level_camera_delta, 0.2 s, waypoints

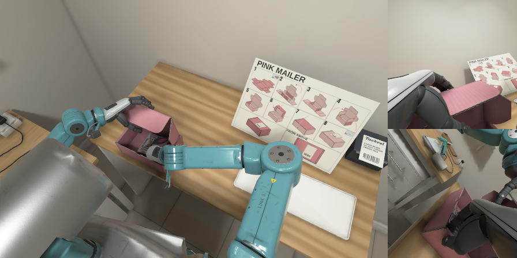R -158 799 391, 13 96 24, -87 0 49, 4, tips 15 33 124, 20 51 124, 5 52 126. L -213 676 498, 70 71 -1, -46 44 -77, 76, tips 15 0 124, 21 -92 125, 4 -91 125. Base. Camera 873, -5 83 55, 100 6 0

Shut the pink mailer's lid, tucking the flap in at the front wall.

R505500509500500500496t504533484i499481490m500485492 L501475508491500502520t500514498i500488499m500484500 B500501500
